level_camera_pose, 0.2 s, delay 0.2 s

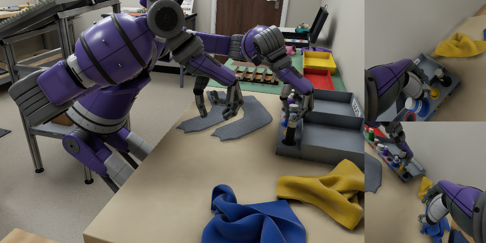R 73 270 589, 0 100 0, 100 0 -4, 32, tips 15 23 125, 23 70 125, 6 70 126, -10 41 66. L 320 365 777, 0 100 0, -82 0 58, 11, tips 15 -33 124, 23 -58 125, 6 -61 126, -10 -43 56. Base. Camera 455, 0 45 89, 100 0 0
R518568397500600500600500496032t500500500i500500500m500500500r500500500 L580591444500600500418500558011t500500500i500500500m500500500r500500500 B500500500

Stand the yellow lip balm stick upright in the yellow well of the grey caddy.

Rr500500499 L580593444500600500418500557000t500485495i499506498m500508497r500501500
